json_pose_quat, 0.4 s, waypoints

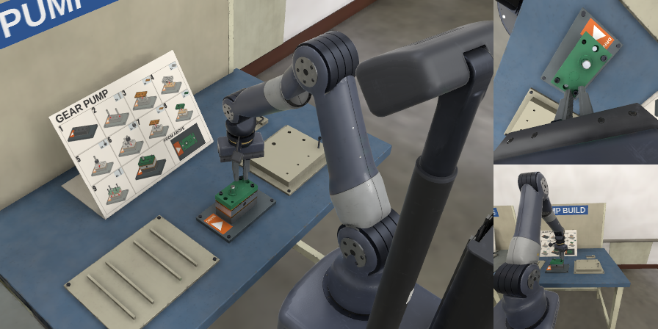R 481 -62 96, 0 -1 -100, 59 81 -1, 14. Base. Camera -222 700 1081, 49 -55 -67, -74 -68 2
{"arm": {"position": [0.481, -0.062, 0.096], "rotation": [0.001, -0.308, -0.951, 0.004], "gripper": 0.014}, "base": [0.000, 0.000, 0.000]}

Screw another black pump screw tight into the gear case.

{"arm": {"rotation": [-0.001, 0.137, -0.991, 0.002]}, "base": [0.000, 0.001, 0.000]}
